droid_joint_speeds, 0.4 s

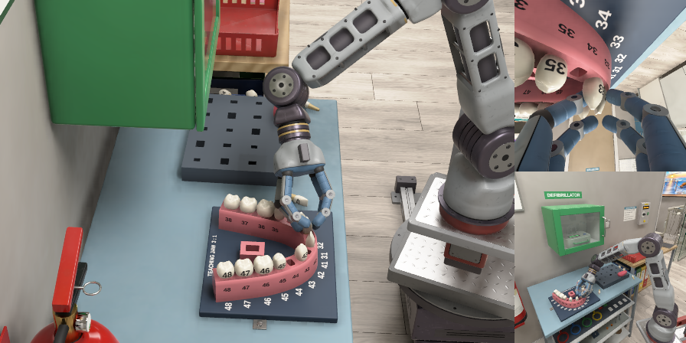R joints 48 15 110 55 64 153, 788 -239 88, 58 46 -67, -63 78 -1, 14, tips 19 -16 147, 18 15 147, -18 10 146, -18 -11 145. Torso joints 166. Base. Camera 1925 143 1100, -73 -32 -60, -41 91 3

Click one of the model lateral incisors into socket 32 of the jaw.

[0.02, 0.01, 0.01, 0.05, 0.02, -0.05, 0.85, 0.000, -0.009, 0.001, 0.000, 0.008, 0.000, 0.000, 0.007, 0.002, 0.000, -0.009, 0.000, 0.000, 0.000, 0.000, 0.000]
